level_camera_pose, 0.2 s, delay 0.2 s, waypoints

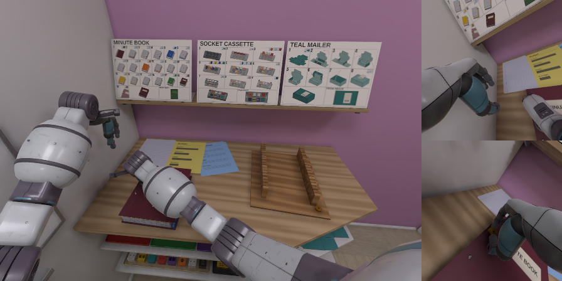R -328 683 662, -2 100 7, -26 -7 96, 8, tips 22 38 132, 27 78 135, 9 56 78. L -421 455 683, -1 100 6, 25 6 -97, 52, tips 21 -22 153, 30 -94 154, 6 -94 154. Base. Head -26 34. Camera 737, 0 56 83, 100 0 0
R418671415498600507474493596008t500500500i500500500m500500500 L395614421499600506525506403052t500500500i500500500m500500500 B500500500 E500500

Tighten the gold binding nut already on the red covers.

R418671415499600507486493599000t506515494i502486493
